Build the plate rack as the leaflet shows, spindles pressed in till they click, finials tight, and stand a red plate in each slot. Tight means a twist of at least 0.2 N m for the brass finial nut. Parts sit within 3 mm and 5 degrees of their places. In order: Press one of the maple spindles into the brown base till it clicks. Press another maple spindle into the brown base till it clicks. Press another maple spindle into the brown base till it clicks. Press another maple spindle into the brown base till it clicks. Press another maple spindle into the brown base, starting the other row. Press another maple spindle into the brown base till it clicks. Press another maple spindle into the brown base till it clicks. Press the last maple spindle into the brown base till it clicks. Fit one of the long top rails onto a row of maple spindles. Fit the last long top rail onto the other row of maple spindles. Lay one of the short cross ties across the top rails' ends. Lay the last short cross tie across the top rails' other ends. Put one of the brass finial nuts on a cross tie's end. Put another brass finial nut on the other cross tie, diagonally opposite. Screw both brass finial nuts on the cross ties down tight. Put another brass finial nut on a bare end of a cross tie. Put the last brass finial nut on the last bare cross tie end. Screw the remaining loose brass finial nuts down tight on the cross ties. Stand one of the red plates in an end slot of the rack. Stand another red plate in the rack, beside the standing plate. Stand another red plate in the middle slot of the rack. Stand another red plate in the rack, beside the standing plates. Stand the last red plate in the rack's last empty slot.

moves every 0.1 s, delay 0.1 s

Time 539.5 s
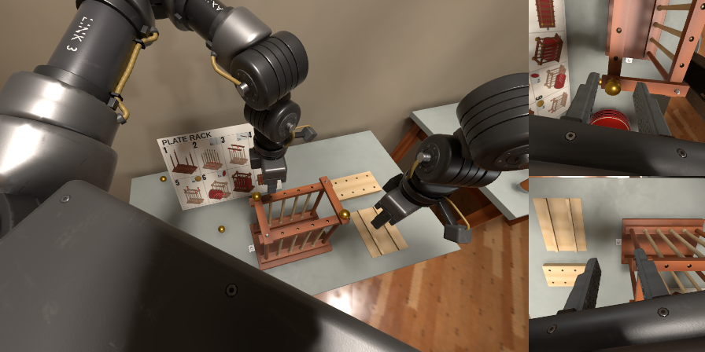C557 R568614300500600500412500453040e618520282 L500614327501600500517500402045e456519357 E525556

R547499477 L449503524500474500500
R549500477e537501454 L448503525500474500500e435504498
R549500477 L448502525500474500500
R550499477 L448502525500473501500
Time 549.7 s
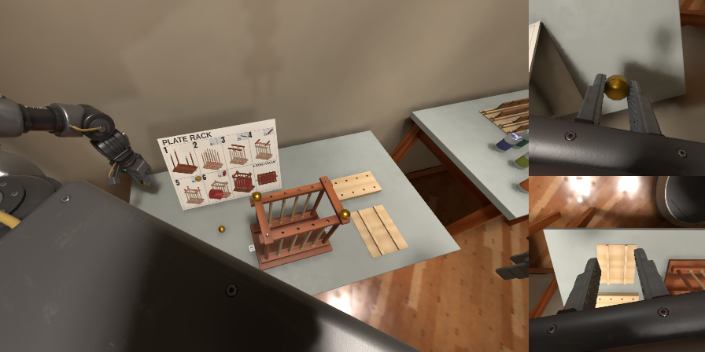C557 R622613276500600500412500453040e651525227 L387667360500600500404500529026e365556323 E525556

L537460487499507500500
L542463491499507500500
L545465493499508500500
L546467496500509500500
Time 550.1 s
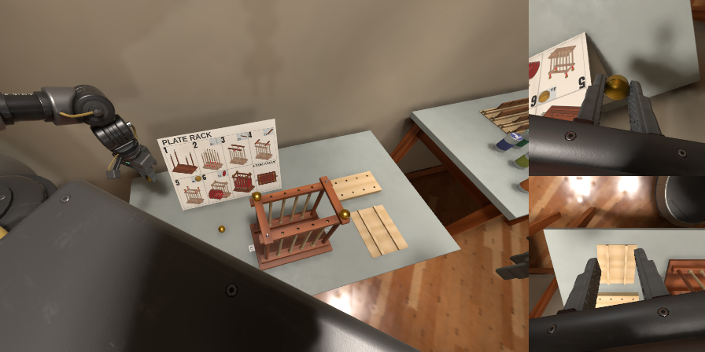C557 R621613276500600500412500453040e651525227 L402651355500600500407500538026e362553319 E525556

L546467498500509500500e517492525
L547467501499510500500e523489531
L547468504499511500500e527487533
L548469507499512500500e532482534
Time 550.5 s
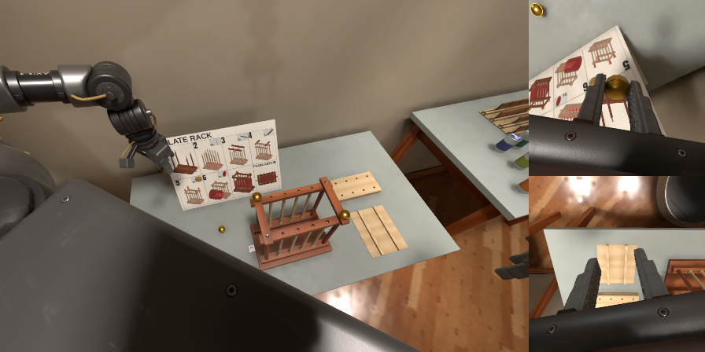C557 R621614276500600500412500453040e651525227 L421638355500600500413500550026e368550328 E525556

L548469509500513500500e536472534
L546469511500513500500e539464531
L546469511500513500500e543460528
L546470512499513500500e542464524
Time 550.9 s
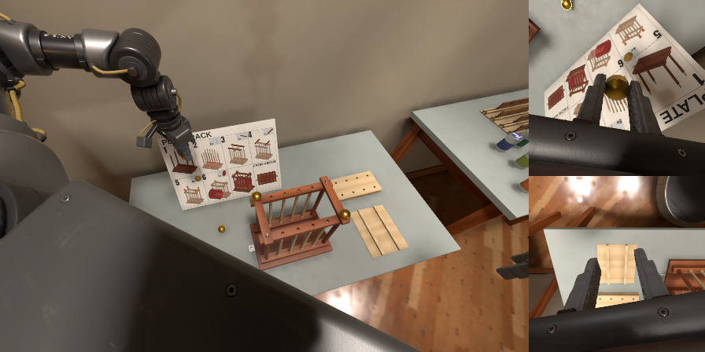C557 R621613276500600500412500453040e650524226 L440625358500600500424500565026e383539342 E525556

L543472511500512500500e540472519
L535478509500510500500e532477513
L523485506500507500500e523479507
L511492503e511486502
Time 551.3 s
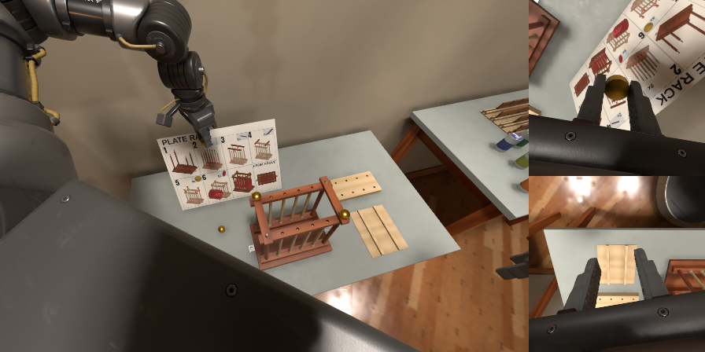C557 R621614276500600500412500453040e650524227 L456615363500600500435500576026e399527350 E525556

L503497501500501499500
hold
hold
hold
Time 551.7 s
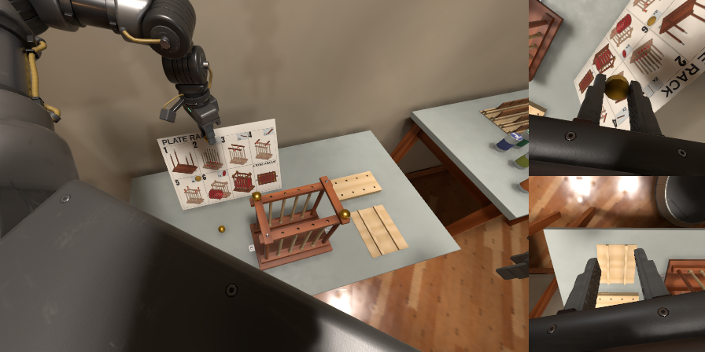C557 R621613276500600500412500453040e651524227 L458613363500600500436500577026e402523351 E525556

B497500502
B489500509
B477500520
R497498497 B464499531
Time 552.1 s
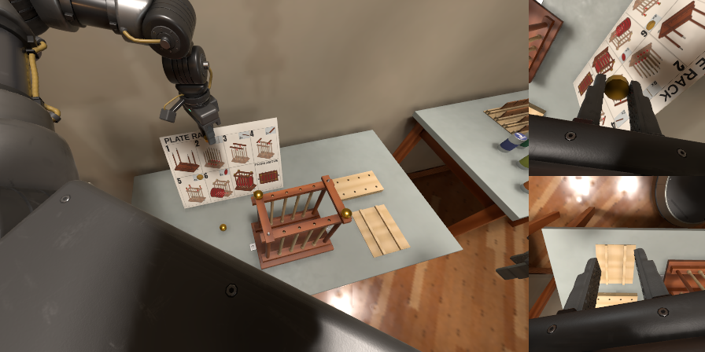C557 R621614275500600500412500453040e650524225 L457614363500600499436500577026e402523351 E525556

L495498494 B454498540
R495497496 B446498546
L497498497 B440497550
B436497553
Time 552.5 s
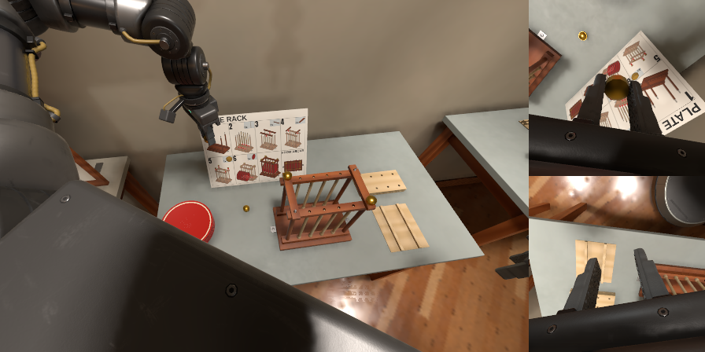C557 R621613276500600500412500453040e653524227 L458614363501600500436501577026e406523355 E525556

B436497554
B437497552
B441497550
B448498543
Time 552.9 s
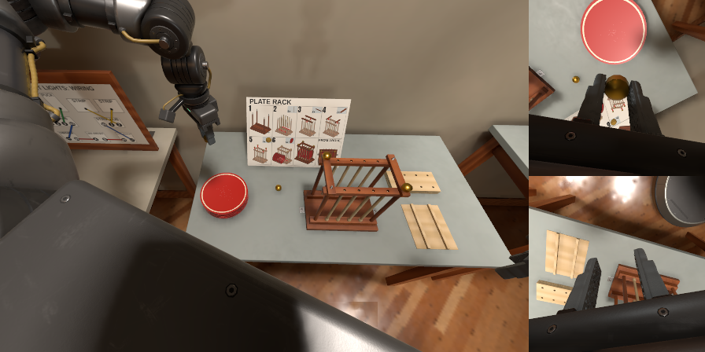C557 R621613276500600500412500453040e652524227 L458613363500600500436500577026e406523355 E525556

R501500501 B457498535
B467499527
L504501503 B479499517
R504502501 L505501503 B492500507
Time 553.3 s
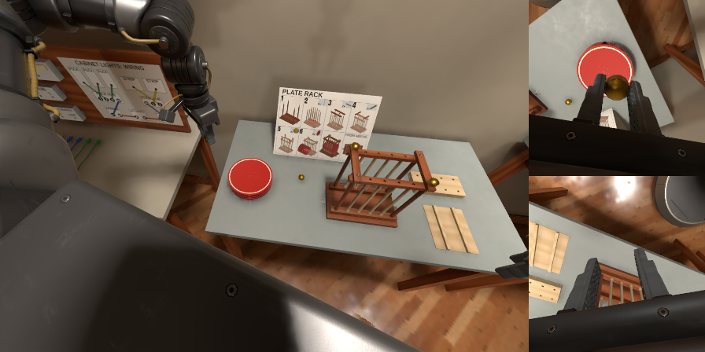C556 R622613276500600500412501453040e652524228 L458613363501600500436500577026e404523353 E525556

R503502502 B507500509
B523500520
L500502504 B538501535
R500501507 B549502545
